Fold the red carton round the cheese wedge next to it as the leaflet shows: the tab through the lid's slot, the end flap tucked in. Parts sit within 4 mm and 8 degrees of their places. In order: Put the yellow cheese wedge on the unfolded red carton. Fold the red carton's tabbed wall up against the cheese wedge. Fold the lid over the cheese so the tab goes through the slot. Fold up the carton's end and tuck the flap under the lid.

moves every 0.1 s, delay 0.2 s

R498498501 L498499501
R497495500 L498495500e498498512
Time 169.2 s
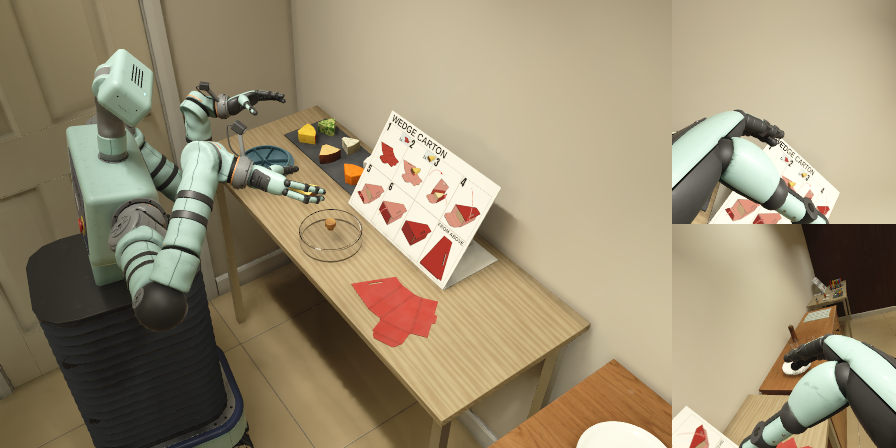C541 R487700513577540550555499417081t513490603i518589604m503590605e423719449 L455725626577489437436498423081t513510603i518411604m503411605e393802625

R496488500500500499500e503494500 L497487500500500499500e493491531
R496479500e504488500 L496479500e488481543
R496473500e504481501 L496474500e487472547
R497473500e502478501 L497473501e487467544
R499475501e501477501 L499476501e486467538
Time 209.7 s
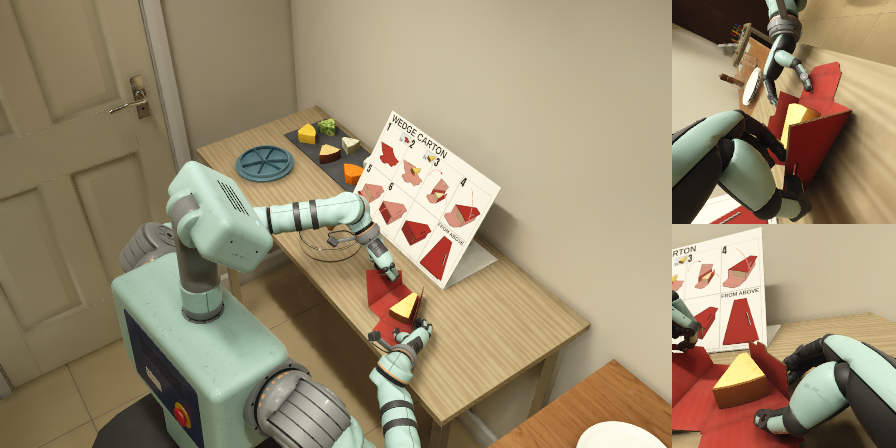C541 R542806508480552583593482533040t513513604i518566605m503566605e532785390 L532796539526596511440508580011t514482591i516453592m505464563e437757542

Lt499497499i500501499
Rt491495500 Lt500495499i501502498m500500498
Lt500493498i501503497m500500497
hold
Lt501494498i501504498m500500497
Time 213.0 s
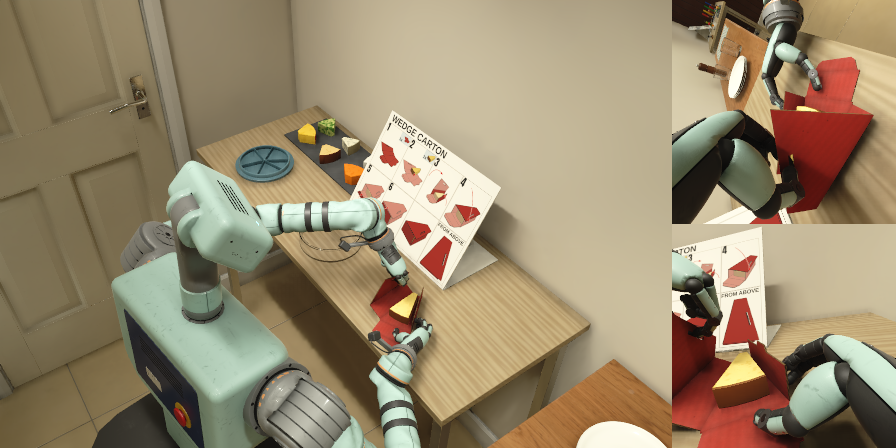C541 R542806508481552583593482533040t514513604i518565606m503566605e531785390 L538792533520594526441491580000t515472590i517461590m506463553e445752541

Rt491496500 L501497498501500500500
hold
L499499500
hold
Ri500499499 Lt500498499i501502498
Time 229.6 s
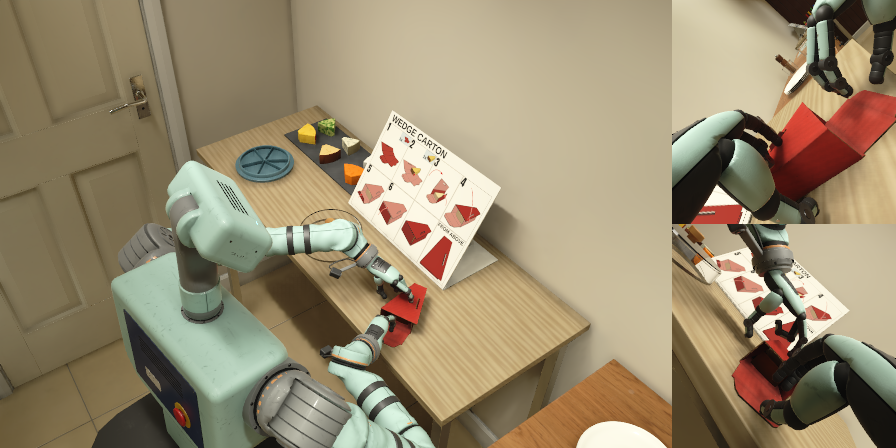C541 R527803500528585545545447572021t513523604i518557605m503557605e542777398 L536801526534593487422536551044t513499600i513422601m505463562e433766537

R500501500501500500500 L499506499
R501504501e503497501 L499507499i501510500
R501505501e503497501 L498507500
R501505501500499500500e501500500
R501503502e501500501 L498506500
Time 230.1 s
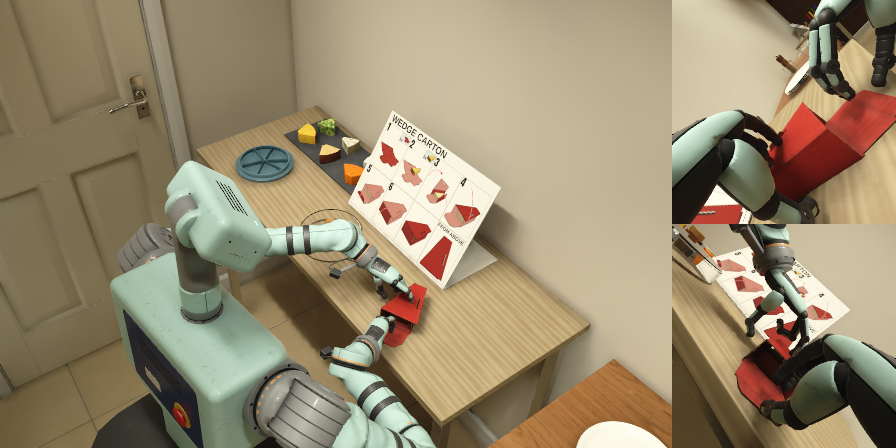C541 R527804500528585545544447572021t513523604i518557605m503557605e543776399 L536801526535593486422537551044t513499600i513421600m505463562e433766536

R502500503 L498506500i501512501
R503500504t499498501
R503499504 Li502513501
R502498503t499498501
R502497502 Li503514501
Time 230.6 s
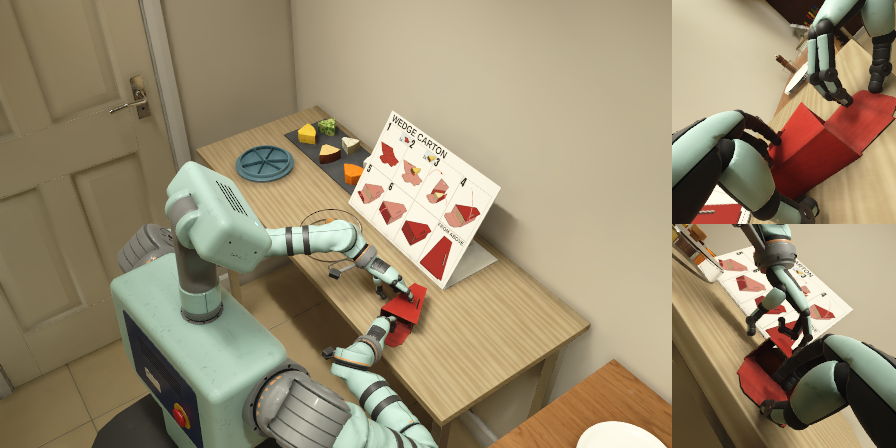C541 R528804501527585546544447572022t513522604i518557605m503557605e543776400 L536801526535593486422537551045t513499600i512420600m505463562e433767536

R502494502501501499500 Li503515501
R502492501502501499500 Li502515501
R501490501502500499500t500504499 Li502516501
R501489502502499498500
R502489503502500498500 Li502516501
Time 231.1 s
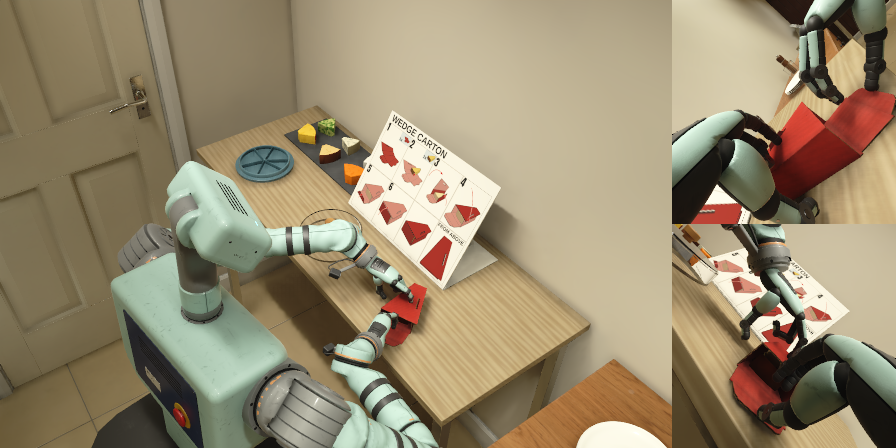C541 R529802502528584547544445571025t512519605i518557605m503557605e543776400 L536801527535593486422537551045t513499600i513420600m505463562e433767536

R502489504502500499500 Li502516501
R502489505 Li502517501
R502491504e504495505
R498494497e503497500 Li502517500
R494499490499500501500 Li502517500
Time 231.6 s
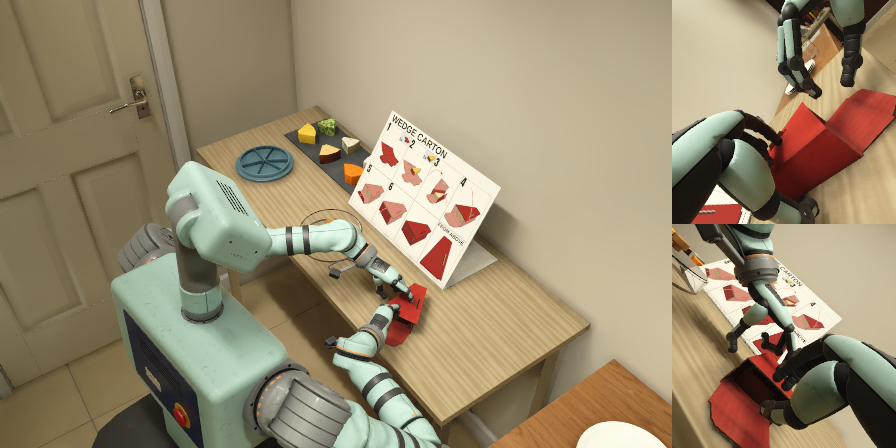C541 R530796504530582549543443570022t513522604i518557605m503557605e545774402 L536801527535593486422537551044t513499600i513421601m505463562e432767536

R492511487497500502500
R492520489496500502500 Li502518500
R495515494
hold
hold
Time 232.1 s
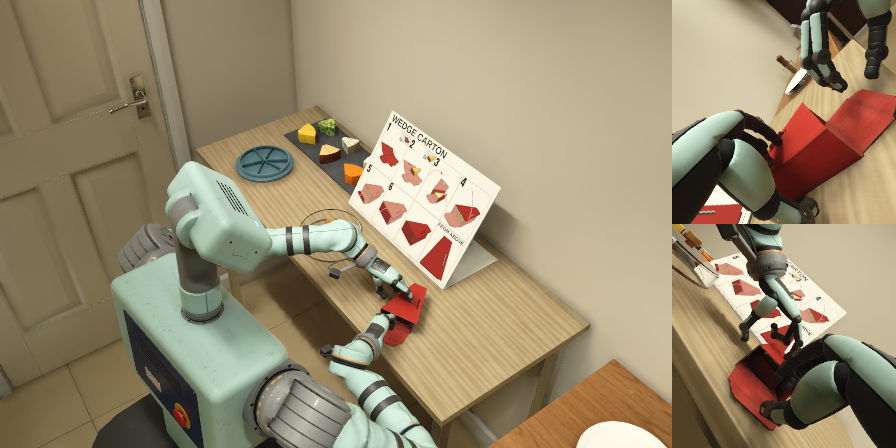C541 R527802499528584546544446572022t513522604i518557605m503557605e543776398 L536801526535593486422537551044t513499600i512421601m505463562e432767536

R500499500
R500499500501500500500 Li502518499
R500502500505500497500 L497507501
R501504500510500493500e497503496
R500504501511500493500 L496506502i503519499
R500503501509500494500
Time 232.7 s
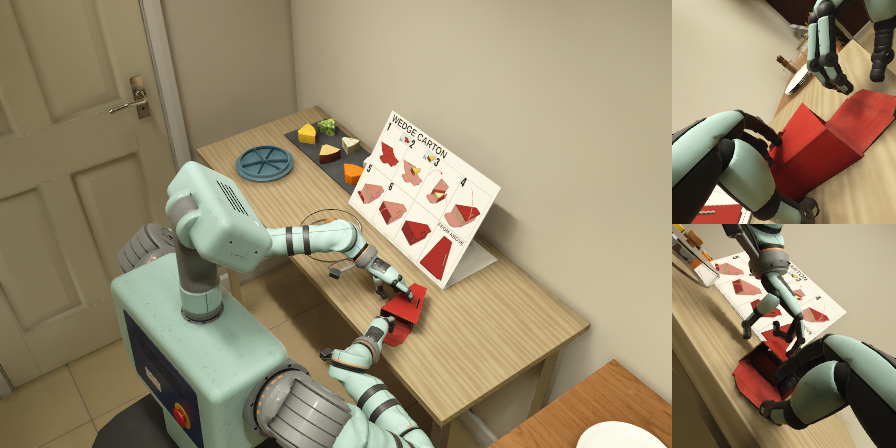C541 R527803499529582549543443570022t513522604i518557605m503557605e542777397 L536801526535593486422537551044t513499600i512421600m505463562e432767536

R500502502506500497500
R501500503 Li503520499
R501499503
R501499503
R501497503 L497507501
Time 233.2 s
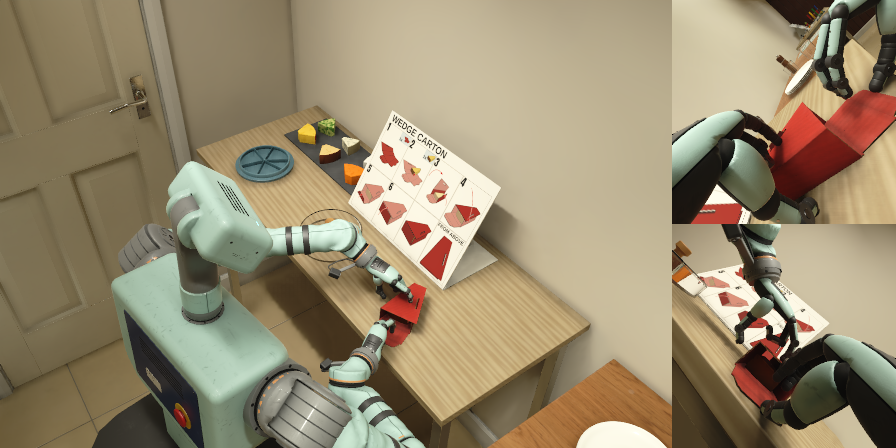C541 R528804500536572559538431561022t513522604i518557605m503557605e540778396 L536801527535593486422537551044t513499600i513421600m505463562e432767537

R501495503
R501493503500500499500 Li502518500
R501492502
R502491503501500499500t501504499
R502490504502500499500t501505499
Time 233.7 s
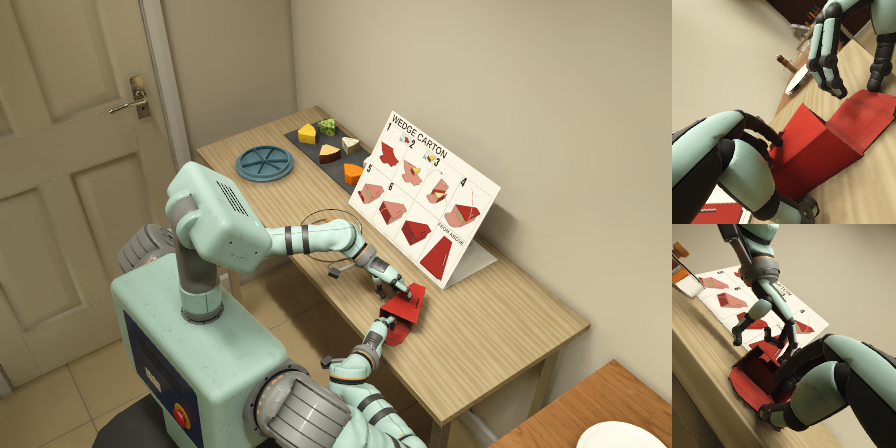C541 R528802501536572559538431561025t512519605i518557605m503557605e541778396 L536801527535593486422537551043t513499600i513423600m505463562e432767537

R503490504503500498500t501507499
R504490505504500498500t501508499e504496504
R504490507505500497500t501509499
R505490509505500496500t501510499 Li503518501
R506492510506500496500t501511499
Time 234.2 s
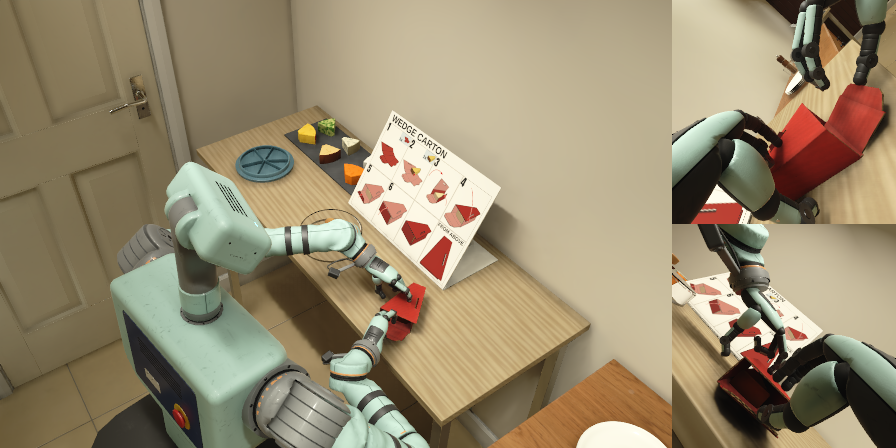C541 R529797502537568563536427558027t513517605i518557605m503557605e542777397 L536801527535593486422537551043t513499600i512423600m505463562e432767537

R507494512506500496500t501510499
R508496512505500497500 Li504517500
R506497509t501499500
R500499499499501500500t501495501
R493501490496501502500t500492502 Li503516499
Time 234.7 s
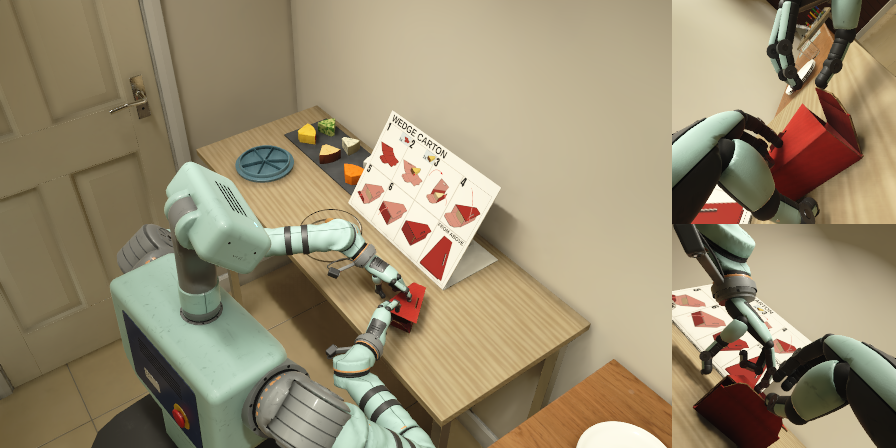C541 R532793507541560569531420551012t513532603i518557605m503557605e542776400 L536801527535593486422537550043t513499600i513423601m505463562e432767537

R491505485495500503500t500491502e499501491
R491509485496500502500t500493501e499502490
R490515485497500502500e495505489
R489520485t499498500e493507489
R493513491499500500500 Li502515500
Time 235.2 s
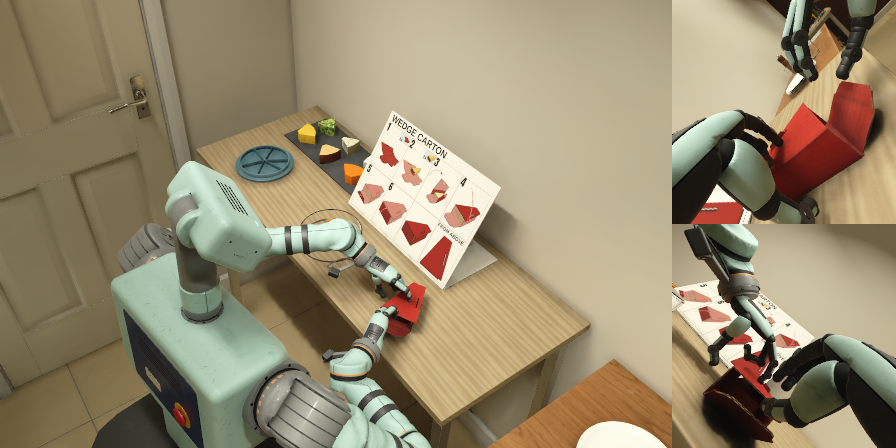C541 R529795501539565565534424556020t513524604i518557605m503557605e542777396 L536801527535593486422537550043t513499600i513423601m505463562e432767537

hold
hold
hold
hold
R502498507t500503500i500497500m500498500
R504498513t500505500i500495500m500495500
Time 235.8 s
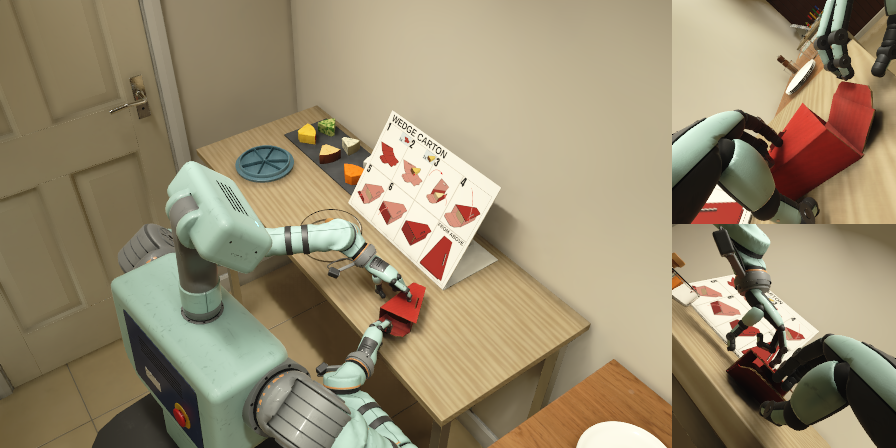C541 R526801497539567563535426557022t512522604i518557605m503557605e540779393 L536801527535593486422537551043t513499600i513423601m505463562e432767537

R503501512500500501500i500495500 Li503514500
R503503507t500504500i500495500m500495500
R502501503500500500500t500504500i500495500m500495500
Rt500504500i500495500m500495500
Rt500504500i500494500m500495500
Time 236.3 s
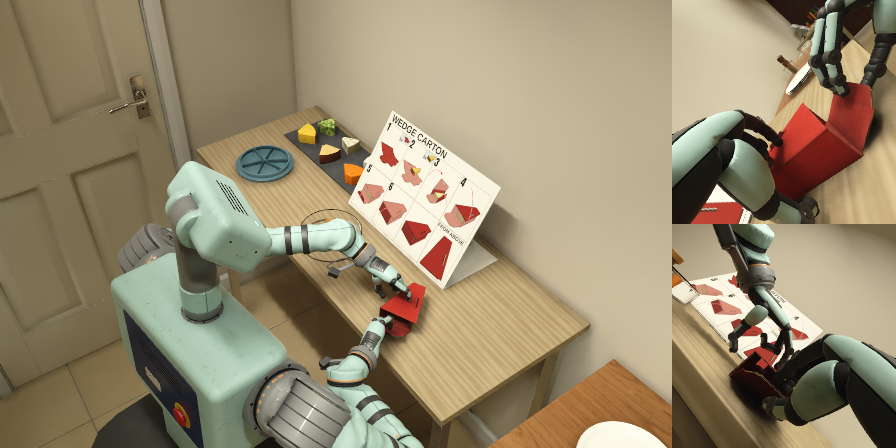C541 R528802502538567563535426557010t513527604i518550605m503550605e540779397 L536801527535593486422537551043t513499600i513423601m505463562e432767537

Rt500504500i500494500m500495500
Rt500504500i500494500m500495500
R500499500499500501500t500504500m500496500
R501497502493500504500t500504498i500496498m500499499 Li502514500
R502495503487500508500t501512495i499493497m500498498
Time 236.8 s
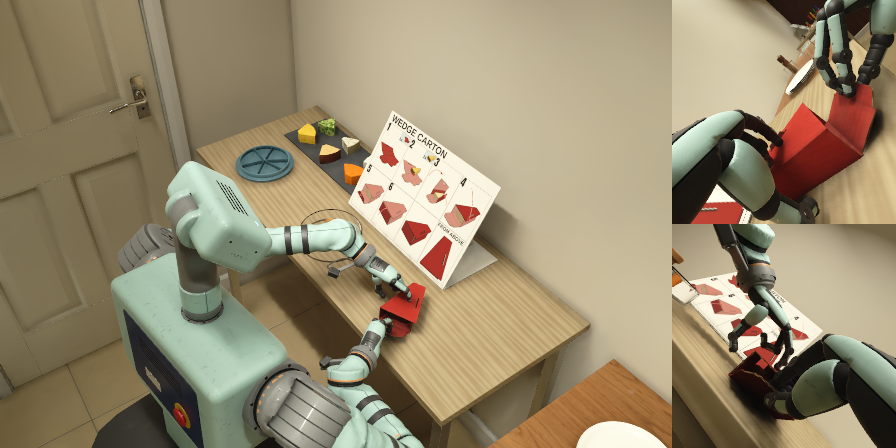C541 R528802502538567563535426557000t513531605i518544606m503544606e540779397 L535801527535593486422537551043t513499600i513423601m505463562e432767537

R502495504484500510500t502520491i499490495m500496497e509491511
R502496503483500510500t503521491i499489495m500495497e509490514
R501498502484500510500t503522491m501495498e507491513
R501500502484500510500
R502500501483500510500
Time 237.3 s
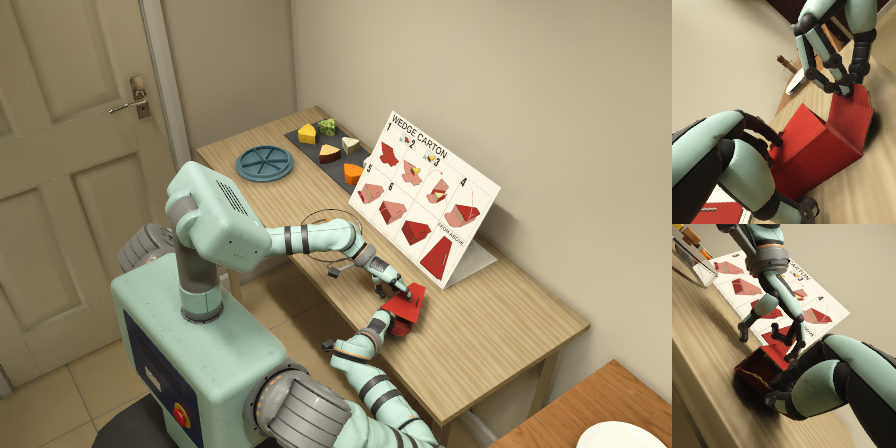C541 R528801503526586543545449573000t513531604i516541605m503542604e543776401 L535801527535593486422537551043t513499600i513423600m505463562e432767537

R502500501483500511500t503521491i501489495m500496498
R501500502483500511500
R501502502484500510500e504490519
R501503502486500509500
R501504502488500508500i498490495
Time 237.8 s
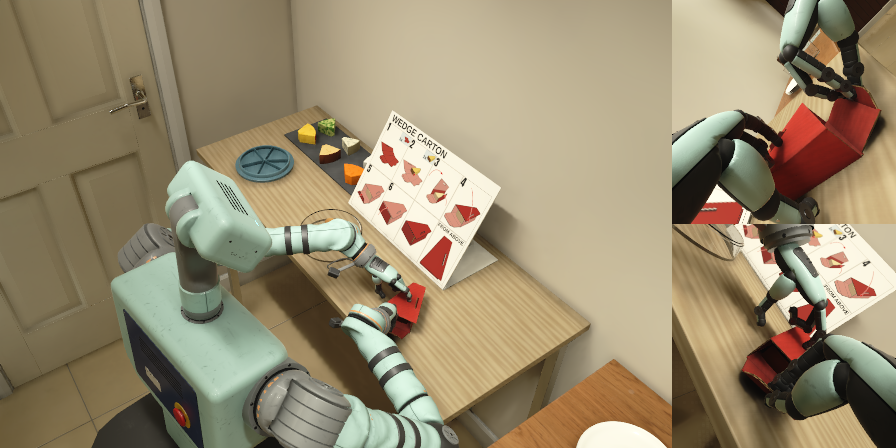C541 R529802504508599514552483584000t513531604i519540605m504542604e545772409 L535801527535593486422537551043t513499600i513423600m505463562e432767537

R500504502491500505500 Li502513501
R500504501494500503500
R502503501
R503502502
hold
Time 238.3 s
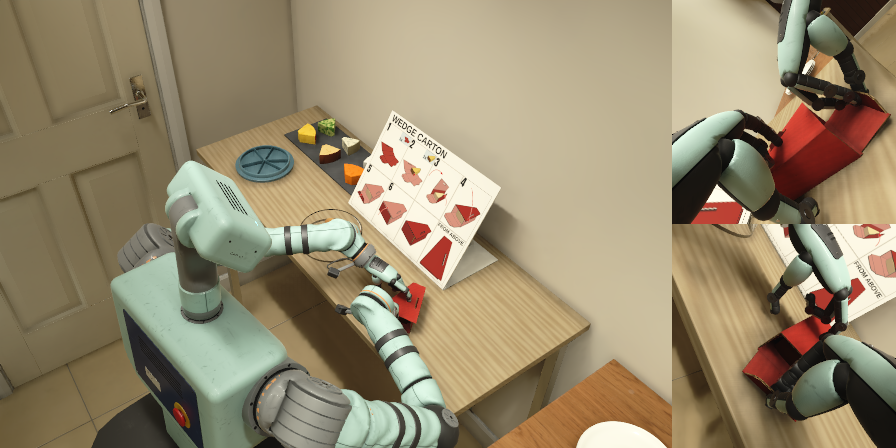C541 R528804504498600497552504585000t512531604i515540604m504541604e545769416 L535801527535593486422537551044t513499600i513422601m505463562e432767537

Rm500498499
hold
hold
hold
hold
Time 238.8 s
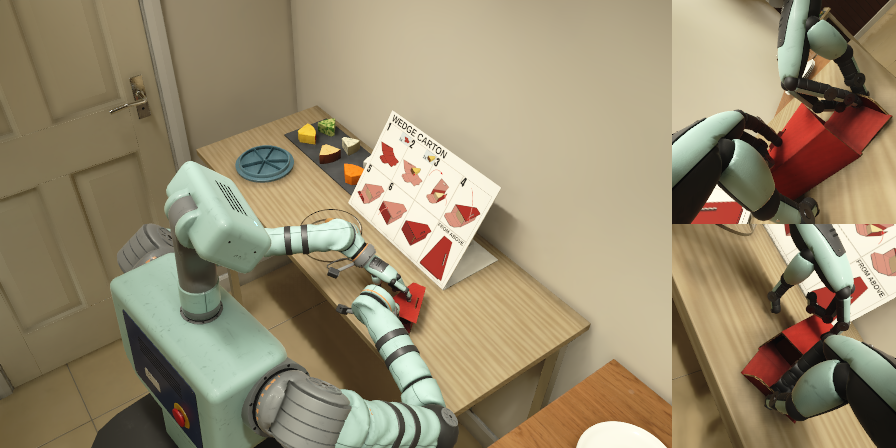C541 R529805504498600497552504585000t512530605i515539604m504541604e545768417 L535801527535593486422537551044t513499600i512422601m505463562e432767537

R500499500500500500500 Li503515500
hold
hold
hold
R500499500
hold
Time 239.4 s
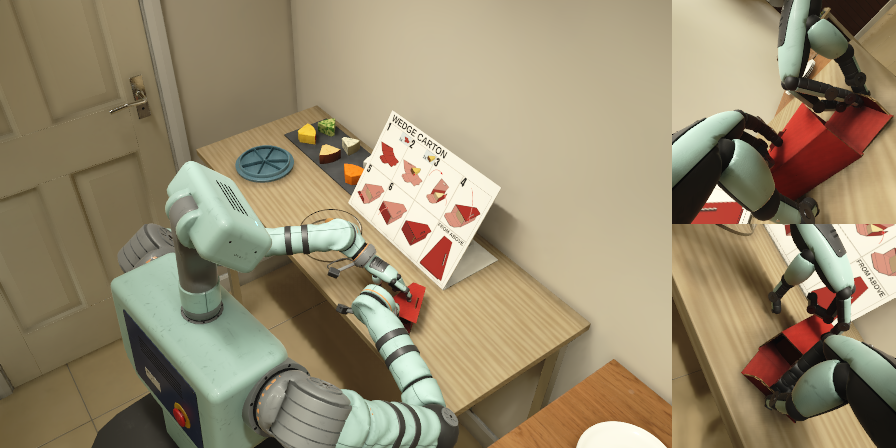C541 R529805504498600496552504585000t511531605i515539604m504541604e545768417 L535801527535593486422537551043t513499600i513423600m505463562e432767537

Rt503523490
hold
Rt502517494i502493497m500499500
Rt501505499i501498500 Li502514501
Rt500499500i499500500m500501500
Rt500498500i498500500
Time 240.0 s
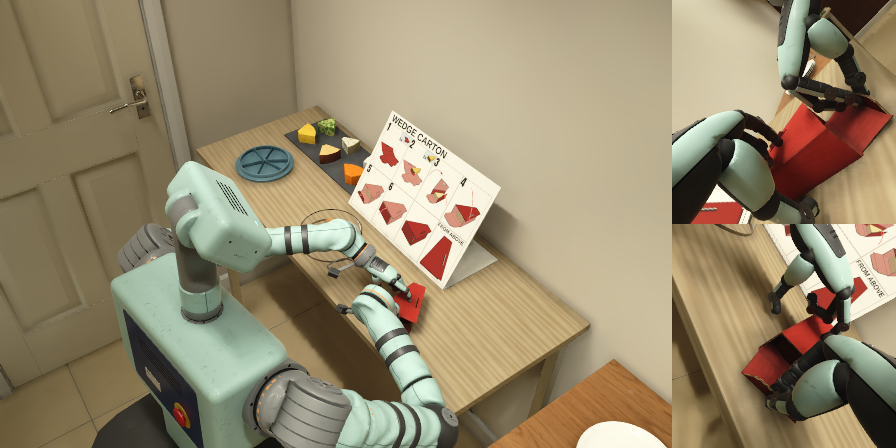C541 R529805504498600497552504585000t511531605i516541605m503541604e545768417 L535801527535593486422537551043t513499600i513423600m505463562e432767537

Rt500498499i499501500m500502499
Rt500499499i499502500m500503500
Rt501499499i499508501m500504500
Ri498510502m500504501
R500498499501500499500i498511501m500504501
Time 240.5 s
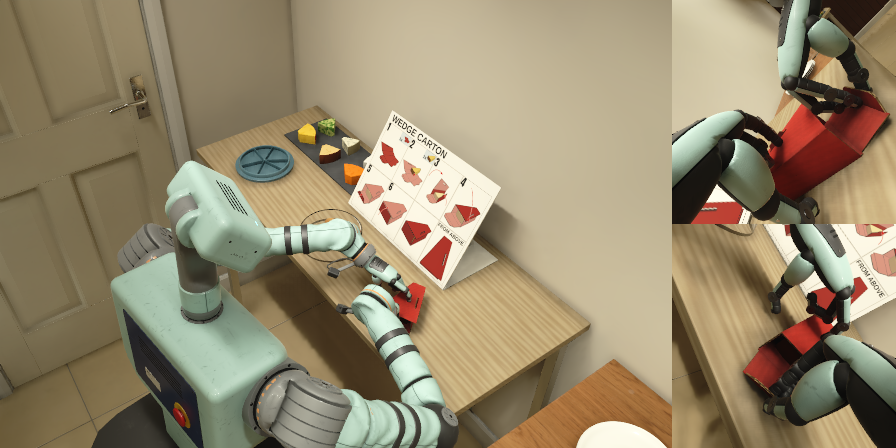C541 R529805504498600497552504585003t511526605i514540605m504543603e545768417 L535801527535593486422537551044t513499600i513422601m505463562e432767537

R500495498506500496500i499510500m500504501
R499492496511500493500t500501500
R497488494513500492500t500501500i501502499
R496485493513500492500t500503500i502499500
R495487493512500492500t501504500i503498500
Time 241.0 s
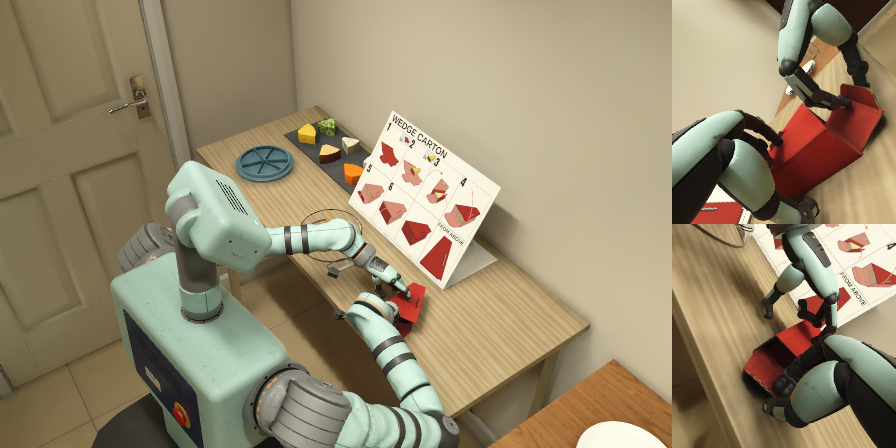C541 R528802504505600508552490585011t512526604i513551605m503548605e545770413 L535801527535593486422537551044t513499600i513422601m505463562e432767537

R494491491513500492500
R493498488513500492500i502499500m500500501
R492503487512500493500
R494503492507500496500
Li503514500
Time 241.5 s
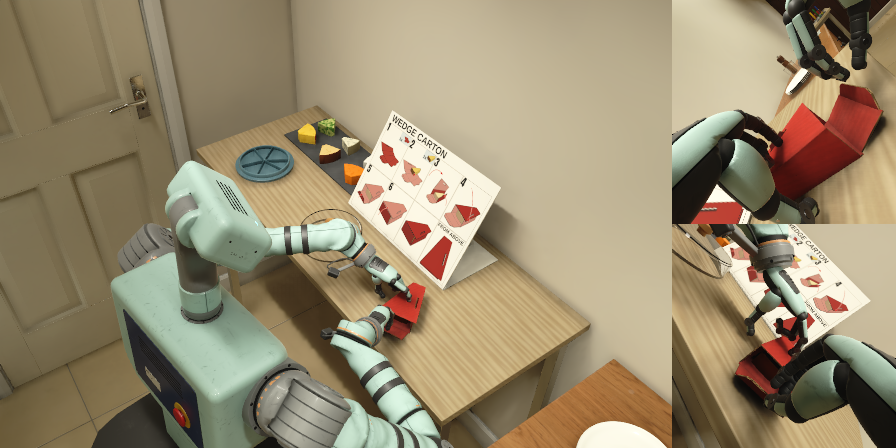C541 R526798499520593532549462579006t513530604i517549605m503548605e544774404 L535801527535593486422537551044t513499600i513422601m505463562e432767537

hold
hold
R501503499500499500500 Li502514500
R502507499500498499500e505496498
R503507501e504496500
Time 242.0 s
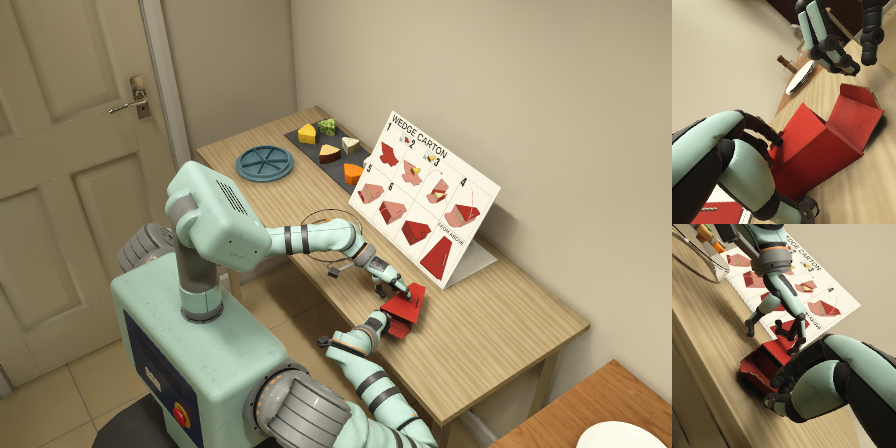C541 R525799498522591536548458577006t513530604i517549605m503548605e543776400 L535801527535593486422537551043t513499600i513423601m505463562e432767537

R503503503e502498502
R503498504499500501500e502498504 Li502513500
R502494505e503497506
R504493507498500502500i501500500m500501500
R505493508496500502500
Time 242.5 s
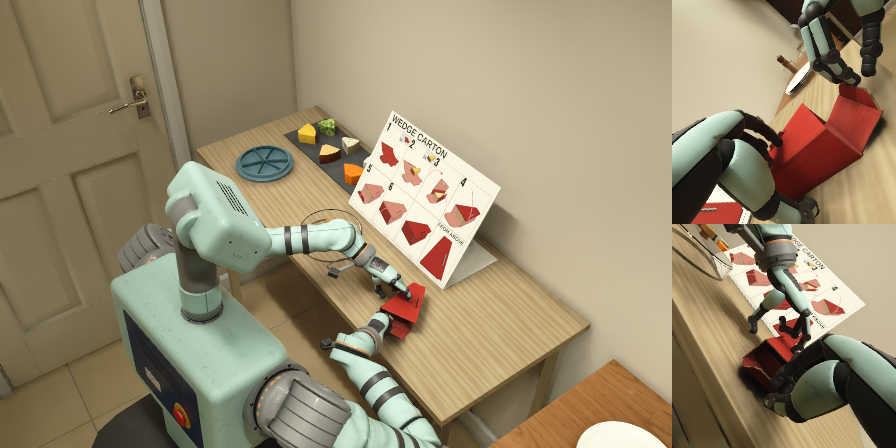C541 R526800500521591535546459578005t513530604i517548605m503548605e544774401 L535801527535593486422537551043t513499600i513423600m505463562e432767537

R505494508496500502500m500502500
R505495509i500502501
R505497509 Li503513501
R504500507502500499500m500502501
R503502505508500495500m500502501
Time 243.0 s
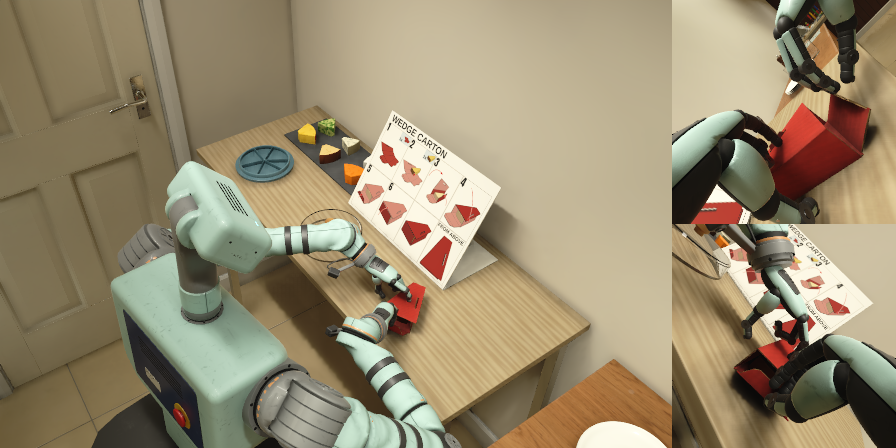C541 R529798504519593531547464580005t513530604i518548605m504548605e546772406 L535801527535593486422537551043t513499600i513423600m505463562e432767537

R502504503513500492500 Li502513501
R501505501515500491500i500503501e494507489
R501504501516500490500m500499500e494507490
R501505501516500490500m500499500e492509491
R501505501516500491500e491510493
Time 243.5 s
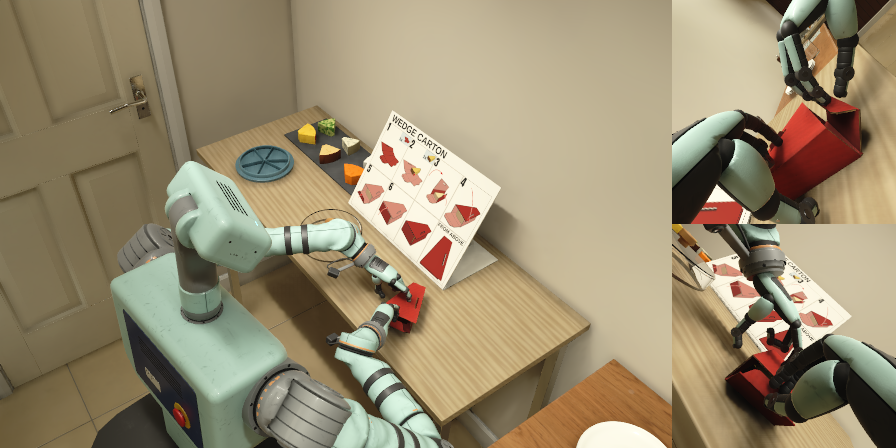C541 R530799506531580551541441569007t513530604i518549606m504550605e543775402 L535801527535593486422537551044t513499600i513422601m505463562e432767537

R501505501516500491500i500500499e490509495
R501505502515500491500i500499500e490508498
R501504503510500494500i500499500
R502502504505500497500t500500501i500499500
R502500504m500498500
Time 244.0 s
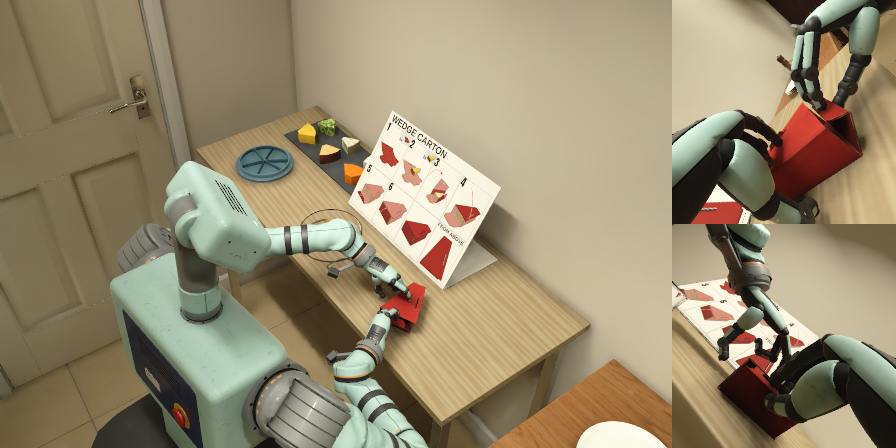C541 R531800508541560569531420551008t513530604i518550606m503550606e539779400 L535801527535593486422537551044t513499600i513422601m505463562e432767537

R502499504i500499499
Rt500501500
R502500502t500502499m500499499
Ri500499500
R501500502t500503499
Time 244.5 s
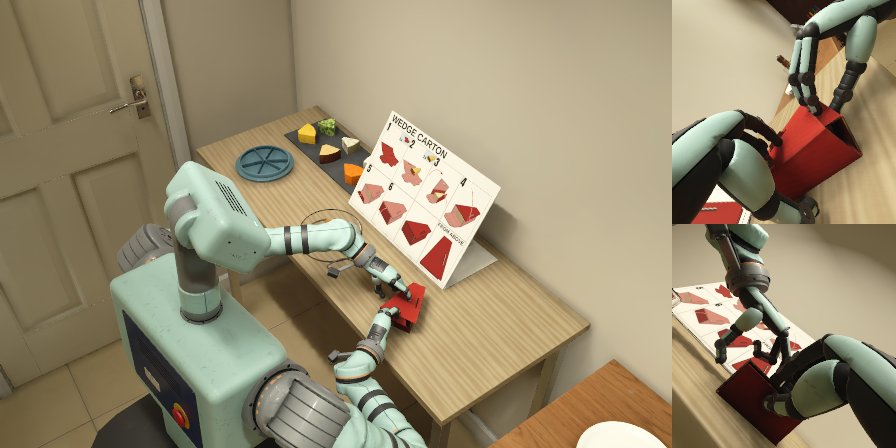C541 R532800509542557570529418549008t512528605i518549605m503548606e539779401 L535801527535593486422537551044t513499600i513422601m505463562e432767537

Li503514501
hold
R501500501501500499500t501504499
R500500499506499496500i500501500
R499500497512499493500
